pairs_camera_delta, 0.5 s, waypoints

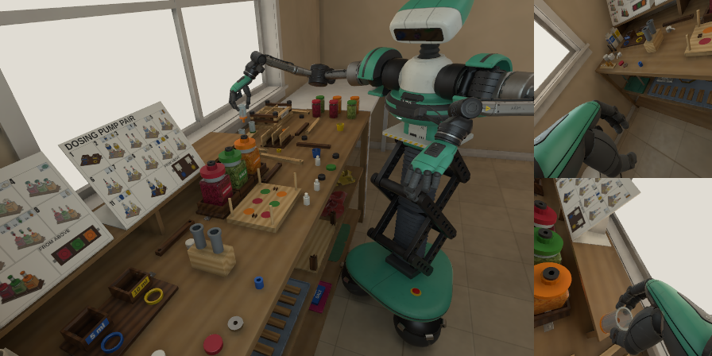R -115 -322 1432, 10 86 49, -96 21 -19, 28, tips 15 23 124, 24 66 125, 5 66 126, -10 43 56, -22 42 51. L 394 35 814, 11 86 49, 85 -34 41, 38, tips 15 -20 125, 24 -73 125, 7 -73 126, -10 -40 66, -21 -39 60. Base. Camera 670, -10 -87 -48

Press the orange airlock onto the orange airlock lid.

R: position x=+6 y=+47 z=-115 rotation rx=-0.9 ry=-5.0 rz=-3.0 grip=-15 thumb thumb_x=+0 thumb_y=+17 thumb_z=-4 index index_x=-1 index_y=-8 index_z=-2 middle middle_x=+0 middle_y=-11 middle_z=-4 ring ring_x=+0 ring_y=+0 ring_z=+0 little little_x=+0 little_y=+0 little_z=+0 | L: position x=+0 y=+0 z=+0 rotation rx=+0.0 ry=+0.0 rz=+0.1 grip=+1 thumb thumb_x=+0 thumb_y=+0 thumb_z=+0 index index_x=+0 index_y=+0 index_z=+0 middle middle_x=+0 middle_y=+0 middle_z=+0 ring ring_x=+0 ring_y=+0 ring_z=+0 little little_x=+0 little_y=+0 little_z=+0 | base forward=+0 left=+0 turn_left=+0.0
